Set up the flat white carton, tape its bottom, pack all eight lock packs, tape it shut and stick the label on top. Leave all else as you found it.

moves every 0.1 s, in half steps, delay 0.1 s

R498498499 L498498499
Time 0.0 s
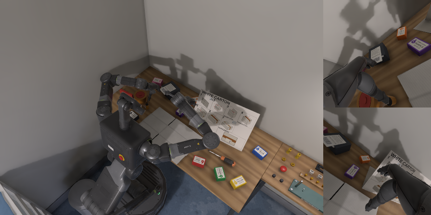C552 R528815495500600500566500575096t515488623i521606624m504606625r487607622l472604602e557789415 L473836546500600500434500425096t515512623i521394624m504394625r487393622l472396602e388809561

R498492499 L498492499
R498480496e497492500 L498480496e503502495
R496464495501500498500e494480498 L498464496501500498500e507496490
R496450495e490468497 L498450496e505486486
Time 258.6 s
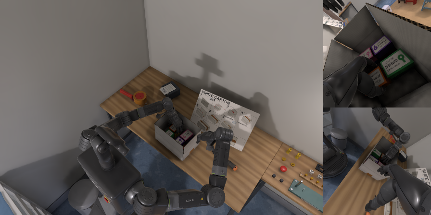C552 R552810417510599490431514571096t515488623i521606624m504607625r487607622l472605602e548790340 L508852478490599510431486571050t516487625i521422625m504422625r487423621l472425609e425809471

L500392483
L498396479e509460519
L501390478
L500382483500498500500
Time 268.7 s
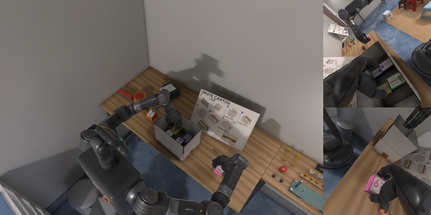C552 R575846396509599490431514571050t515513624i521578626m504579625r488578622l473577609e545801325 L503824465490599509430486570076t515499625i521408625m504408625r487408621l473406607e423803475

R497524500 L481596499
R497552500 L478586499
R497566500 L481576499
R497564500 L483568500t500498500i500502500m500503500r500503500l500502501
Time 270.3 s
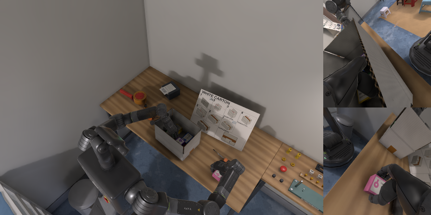C552 R575864396509599490431513571055t515510625i521580626m504580625r488581622l473579609e542807327 L499852465490599510431486571056t515490625i521419625m504419625r487419621l473419609e414816471

Rt500493500i500509500m500508500r500509500l500510500 Lt500496500i500505500m500505500r500505500l500504500
Rt500495500 Lt500498500i500501500m500501500r500505500l500503500
Lt500491499i500503499m500501499
Rl500502499 Lt500484498i500506499m500502499r500501500
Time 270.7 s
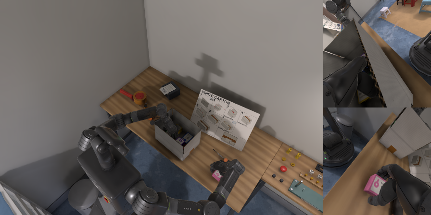C552 R575864396509599490431514571070t515504625i521589626m504589625r488590622l473589609e542807327 L499852465490599510431486571053t516490625i521422625m504422625r487424622l473424609e414816471

Rl500502499 Lt500482498i500508499m500503499r500502500
Rt500501500 Lt500481498i500511499m500506499l500501500
Lm500507499l500503500
hold
Rl499504499 Lt499482497
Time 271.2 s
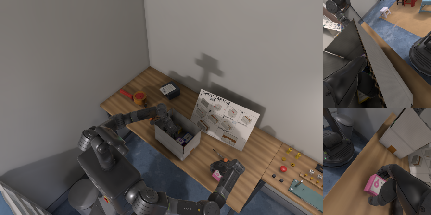C552 R575864396509599490431514571070t515504625i521589626m504589625r488590622l473588610e542807327 L499852465490599510431486571050t516488625i521423625m504423625r487423622l473426609e414816471

hold
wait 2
L497498500
R496498502 L496498502
hold
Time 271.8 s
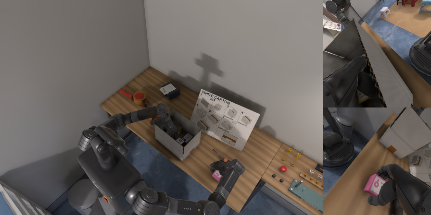C552 R575864396509599490431514571070t515504625i521589626m504589625r488590622l472592608e542807327 L499852465490599510431486571050t516488624i521423625m504423625r487423622l473427609e414816471

R496496502
hold
hold
hold
L503458500e508478513
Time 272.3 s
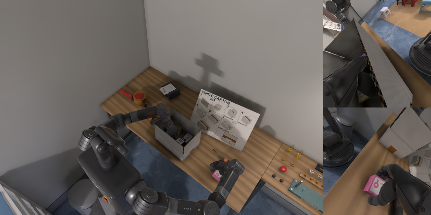C552 R575864397509599490431514571070t515504625i521589626m504589625r488590622l472592608e542807328 L498852465490599510431486571050t516488624i521423625m504423625r487423622l473427609e414816471

L507418500
L514392500
L516396499
L517390497
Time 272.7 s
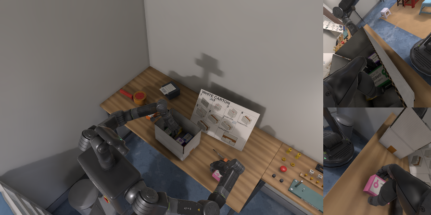C552 R575864397509599490431514571070t515504625i521589626m504589625r488590622l472592608e542807327 L500838465490599510431486571050t516488624i521423626m504423625r487423622l473427609e418808475

L512382501
L496380509500498500500
R497490500t500497500i500503500m500504500r500503500l500503499 L474390523
R494444501 L441416544
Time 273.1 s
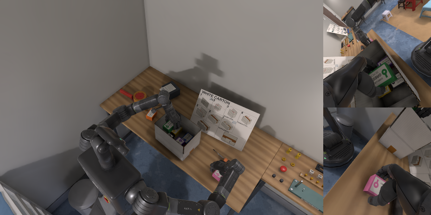C552 R575864397509599490431513571070t515504625i521589626m504589625r488590622l472592608e542807327 L502819466490599510430486570050t515488624i521423626m504423625r487423622l473427609e423800477

R491392506e518460488 L412444568e429462540
R487356511 L388472587e396472542
R482350514 L372488600t499482498r501504499e383476537
R480350518 L367498604e377476528
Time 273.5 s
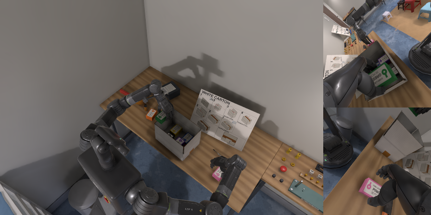C552 R574848397510599490431514571076t515502625i521592626m504593625r488593622l472594607e544801325 L488807477490599510430486570050t515488624i521423626m504423625r487423622l473427609e412793484

R478354521 L367498604e381474518
R466366530 L367498604
R451384544 L368500602500502500500
R428418566 L378512595
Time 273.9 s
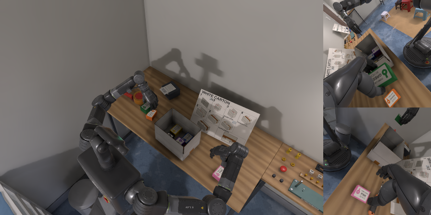C552 R568817403510599490431514571076t515502625i521592626m504593625r488593622l472594607e548790331 L459806500490599510430486570050t515488624i521423626m504423625r488424621l473427609e384788487

R403450591 L389526586
R381482611500498500500 L412556568
R370496623500498500500 L437584551
R364504629e469504608 L460610533
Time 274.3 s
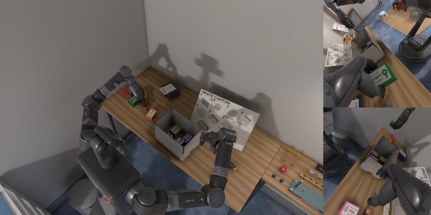C552 R549809421510599490430514570076t515502625i521592626m504593625r488593622l472594607e546790347 L440814516491599509430487571050t515488624i521423626m504423625r488424621l473427609e373789485

R360506631e460498614 L473624525
R361506629 L479632519
R371506619 L481624516
R415504577 L487582508
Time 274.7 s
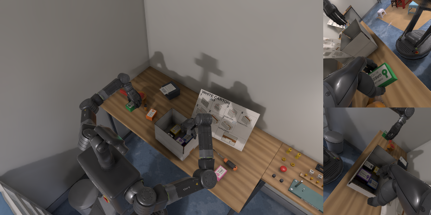C552 R523810447510599489430515570076t515502625i521592626m504593625r488593622l472594607e537789369 L434839521491599509430487571050t515488624i521423626m504423625r488424621l473427609e371796482

R462500532 L494532501
hold
hold
hold
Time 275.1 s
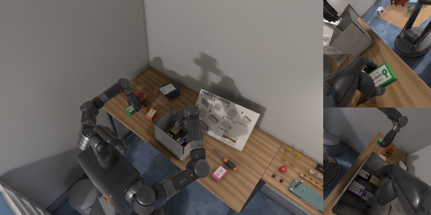C552 R515811454510599490430514570076t515502625i521592626m504593625r488593622l472594607e535789373 L433846522491599510431486571050t515488624i521423626m504423625r488424621l473427609e371797482

hold
hold
R501498498
hold
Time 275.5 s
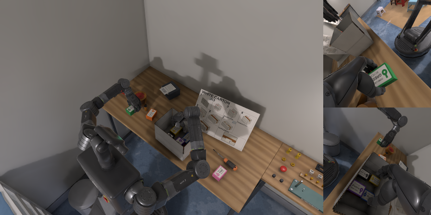C552 R515811454510599490430514570076t515502625i521592626m504593625r488593622l472594607e534789373 L433846522491599510431486571050t515488624i521423626m504423625r488424621l473427609e371797482

R503498495
hold
hold
Lt500481497m501505499r500502499
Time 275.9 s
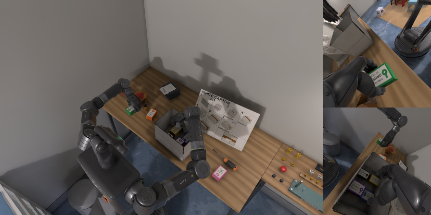C552 R515811454510599490430514570076t515502625i521592626m504593625r488593622l472594607e535789373 L433846522491599510431486571050t515488624i521423626m504423625r488424621l473427609e371797482

R498524496
R499568494
R499604492
R500612490
R499602484 L501512498
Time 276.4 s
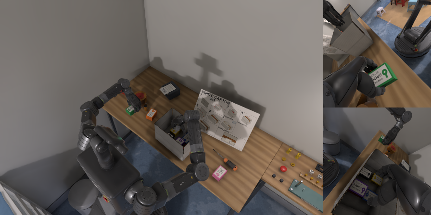C552 R515822453510599490430514570076t515502625i521592626m504593625r488593622l472594607e534795371 L433846522491599510431486571050t515488624i521423626m504423625r488423621l473427609e371797482

R500590480 L500538497
R501580478 L500562497
R498570482 L500566497
R500562486r500497500l500497501 L500560497e509518494
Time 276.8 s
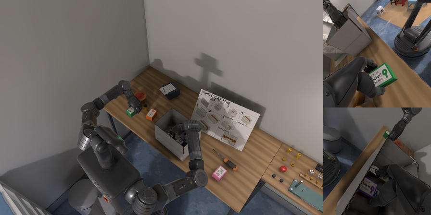C552 R515840451510599490430514570076t515502625i521592626m504593625r488593622l472594607e532805365 L433853522490599510431486571050t515488624i521423626m504423625r488423621l473427609e372799481

R500556490t500504500i500498500m500498500e497520488 L500552497e510512497
R500540493t500501500i500499500r500499500l500499500 L500536497
Rt500502500r500499500l500500501 Lt501481498r500502500
R500504497t501509500i500496500m500497500 L500502497
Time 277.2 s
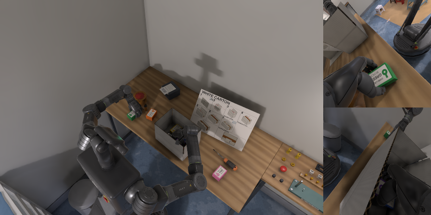C552 R515851449510599490430514570073t515504625i521591626m504591625r488590622l472592608e531810362 L433863522490599510431486571050t515488624i521423626m504423625r488423621l473427609e374802480

Rt501500500i500501500m500499500
Rt500504500i500497500m500497500r500495500l500495501 Lt500491499i500505499m500503499r500501500
Rt499500500i500499500r500498500l500498500 Lt500500499i500501500m500501500r500500499
Rt500503500i500496500m500495501r500495500l500497500 Lt500501500i500499500m500499500r500499500l500499500
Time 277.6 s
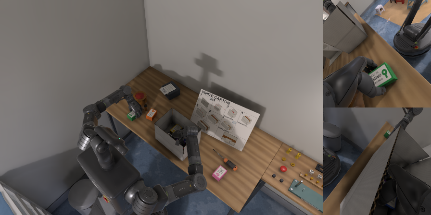C552 R515852449510599490430514570068t515507625i521590626m504589625r488589622l473589609e531810362 L433864522491599510431487571051t515488624i521423626m504423625r488423621l473427609e374803480

Rt500503500i500496500m500495500r500495500l499500499 Lt500501500i500498500m500498500r500498500l500498500
Rt500503500m500495500l499501499 Lt500501500i500497500m500497500r500497500l500497500
Rt500503500i500496500m500495500r500495500l499503498 Lt500502500i500497500m500497500r500497500l500496500
Rt500503500i500496500m500495500r500495500l499503498 Lt500507500i500491500m500491500r500491500l500487500
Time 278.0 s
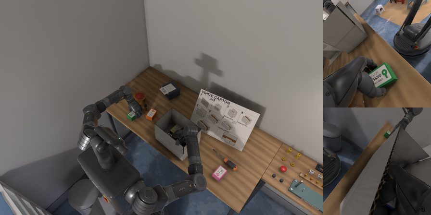C552 R515852449510599490430514570059t515510625i521585626m504583625r488583622l473582611e531810362 L433864522491599510431487571056t515491624i521421625m504421625r487421621l473425609e374803480

Rt500504500i500496500m500495500r500495500l499508498 Lt500506500i500491500m500491500r500491501l500487500
Rt500499500i500495500m500499500r500495500 Lt500503500
Ri500495500m500501500r499500500 Lr500497500
Ri500495500r500501500 Lt500499500l500498499
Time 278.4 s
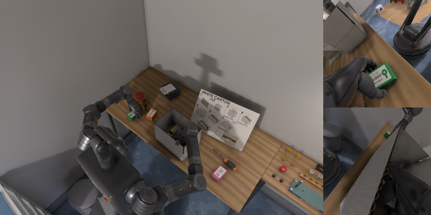C552 R515852449510599490430514570054t515510625i521580626m504579626r488577622l472589609e531810362 L433864522491599510431486571071t515497624i521411626m504411625r487411622l473411609e374803480

Rt500503500i500499500m500499500r500499500
Rt500511499i500497499m500496499
Rt501518498i500493499m500495499
Rt501518498i500491499m500495499r500497499
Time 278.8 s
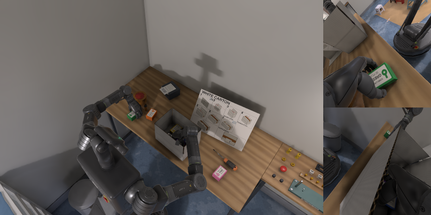C552 R515852449510599490430514570052t515512625i521579625m504579625r488578622l472590609e531810362 L433864522491599510431486571070t515496624i521411626m504411625r487410621l473412610e374803480

Rt501518498i500489499m500494499 Ll499496499
Rt500517498m501493499
hold
hold
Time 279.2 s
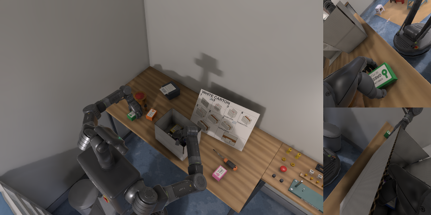C552 R515852449510599490430514570050t516513625i521578626m504578625r488577621l472590609e531810362 L433864522491599510431486571070t515496624i521411626m504411625r487410621l473410609e374803480

hold
hold
R501496496 L502496494
hold
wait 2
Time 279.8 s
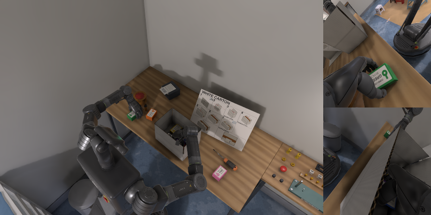C552 R515852449510599490430514570050t516513625i521578626m504578625r488577621l472590609e531810362 L433864522491599510431486571070t515496624i521411626m504411625r487410621l473408608e373803480

R500458503
R500418507 L501488498t500502500i500498500m500498500r500497500l500498499
R500392514 L502444497t500503500i500497500m500497500l500497499
R498394516 L505392493502500501500
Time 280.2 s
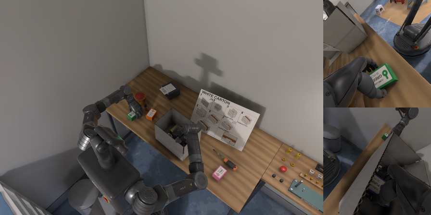C552 R515843450510599490430514570050t516513625i521578626m504578625r488577621l472590609e532807363 L433863522490599510431486571072t515497624i521410626m504410625r487409621l473408608e373803480

R501388516 L509356487
R503382510 L513352482502500501500
R511382495 L518352478500500503500
R524390480 L522354476502500504500
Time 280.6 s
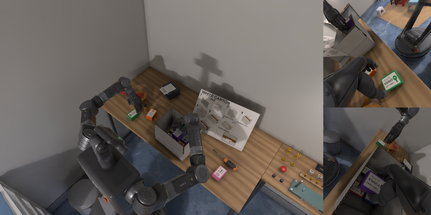C552 R515821453510599490430514570050t516513625i521578626m504578625r488577621l472590609e534797370 L435837520490599511431485571076t515498624i521408626m504408625r487408621l473406607e370795483

R547416455 L533366467502500504500
R569444434 L549384459502500504500
R589472414 L575416443502500504500e556478515
R599490403 L602446430503500502500e564480514
